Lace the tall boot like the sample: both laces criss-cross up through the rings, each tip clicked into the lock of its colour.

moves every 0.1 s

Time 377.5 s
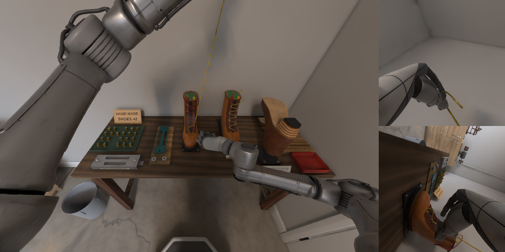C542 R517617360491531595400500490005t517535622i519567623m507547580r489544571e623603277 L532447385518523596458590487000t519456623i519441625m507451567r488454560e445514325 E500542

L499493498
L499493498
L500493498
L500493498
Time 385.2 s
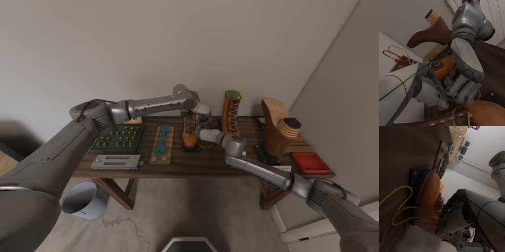C542 R515624382489524597401496490000t518543622i520560624m507547580r489544571e611612281 L515619384500598518400501496000t519456623i519441625m507451567r488454560e417564327 E500542

Rt500503499i500496498m500500499
Rt500504498i500495497m500500497r500500497
Ri500496498m500500496
Rr500500497
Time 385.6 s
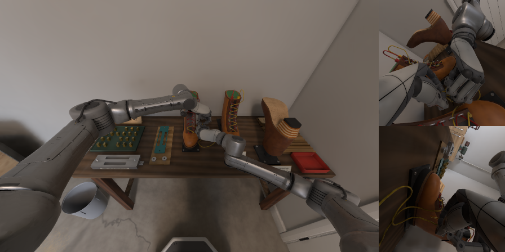C542 R515624382489524597401496490000t519544622i519559624m507547578r489544569e611612281 L515619384500598518400501496000t519456623i519441625m507451567r488454560e417564327 E500542

Rm500500497r500501497
Rm500500497
hold
Ri501496498r500500499
Lt501495497i501505497m500501503r501501503
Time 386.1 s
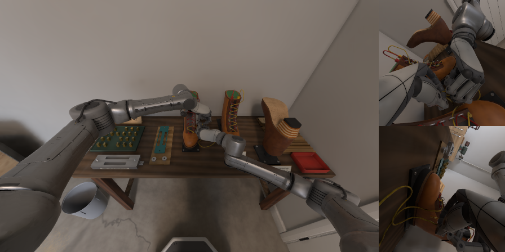C542 R515624382489524597401496490000t519544622i519559624m507547574r489545566e611612281 L515619384500598518400501496000t519456623i519441625m507451567r488454560e417564327 E500542

Rm500500499 Lt499503498i499498498m500502508r501501506
Rt501504499r500500499 Lt499508499i499494499m500500509r501502510
R499499499 Lt499509500i499493500m500500510r500502509
Lm500500506r500501505
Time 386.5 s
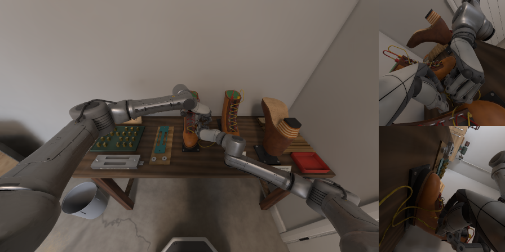C542 R515624382489524597401496490000t519544622i519559624m507547573r489545565e611612281 L515619384500598518400501496002t518462622i519436624m507452577r490456569e417564327 E500542

Rt500505498i500495498m500501499
Rr500501499 Lt500501500
Ri501495498 L499498499
Rm500500499 L497495498r500500501
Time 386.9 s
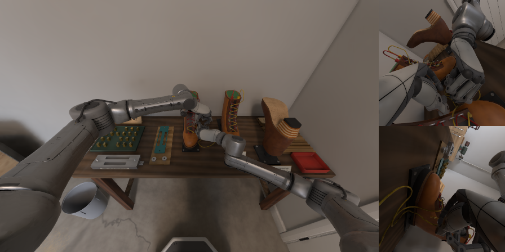C542 R514624382489524597401496490000t519544622i519559624m507548572r489545564e611612282 L515618384500598518400501496005t517465622i518433624m507453580r489456571e417564327 E500542

R499498499499501500500r500500499 L495491497500499499500e497494501
R498497498496504502500 L490487497501497493500
R497496496492508504500m500500499 L485487498502494486500
R495494495486514506500i501495497 L479492498501489481500
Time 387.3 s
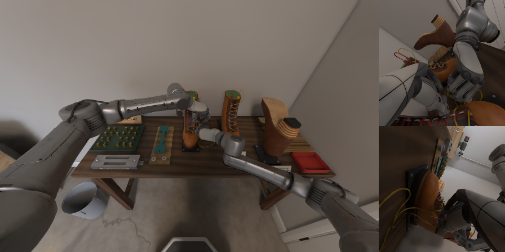C542 R514623382494530595400493496000t519544622i520559624m507548571r489545563e610612283 L511614384509598519401511491005t517465622i518433624m507453580r489456572e408564325 E500542

R495491494481518508500r500500499 L476496499500484479500
R495490494481520511500t501505498m500500499 L475499498499481479500
R495490494483522513500 L476500496498481481500
R495490496486523514500 L476499495497481483500
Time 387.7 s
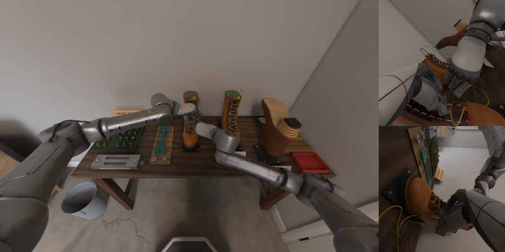C542 R514621379513554583406480528000t519544622i520559624m507548570r489545562e604614288 L502613384531592524414538467005t517465622i518433624m507453580r489456572e393579314 E500542

R494490497490524514500m500500501r500500501 L477498495496480486500
R493490499494526516500e454525501 L478499496494480488500
R493490501496527517500e450525499 L479500497491480489500
R492491503499526520500e447525495 L480501499488480490500
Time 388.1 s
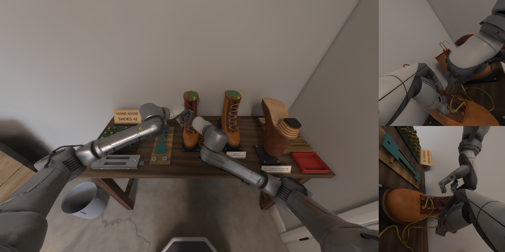C542 R512618379526569568429466562000t519544622i520559624m507548571r489545563e586624288 L493612382541588526435548440005t517465622i518433624m507453580r489456572e388598302 E500542

R491493504502525522500 L481502501485479491500
R491494505505524526500 L482503502482480492500
R492495504507523529500e466512491 L482503502480482492500
R492497504511522532500e487501502 L482503503478483490500
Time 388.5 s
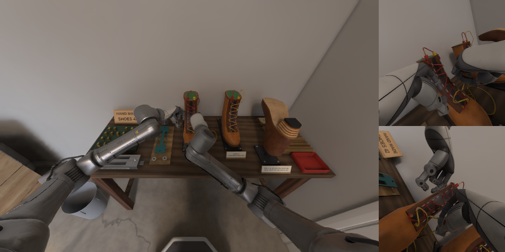C542 R508616380522575562466446577000t519544622i520559624m507548571r489545563e567632284 L486613383546587517459538417005t517465622i518433624m507453580r489456572e390605297 E500542

R491498505514521532500e493498505 L484504504477485490500
R491501506512517526500e492496507 L489505505478490491500
R492504507508511519500e494493511 L494504506482494493500
R495505507504506510500e499492512 L499503505490497496500
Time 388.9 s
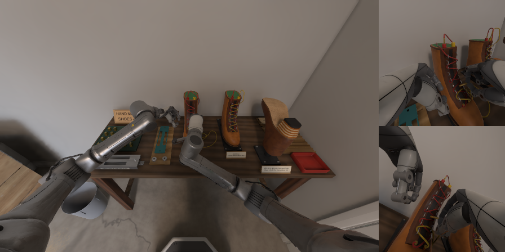C542 R503616384509570571516429569000t519544622i520559624m507548571r489545563e564631287 L480616385558582497480510402005t517465622i518433624m507453580r489456572e390605298 E500542

R498504505e501493511 L503502502
R499502502e501495506 L503500500500500500500
Re500498503
hold
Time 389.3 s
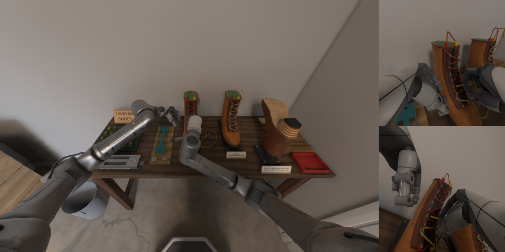C542 R502618385508570571519429567000t519544622i520559624m507548571r489545563e565629289 L481616385559581495481507402005t517465622i518433624m507453580r489456572e391604298 E500542

hold
hold
hold
R502499499 L501499499
L502499499
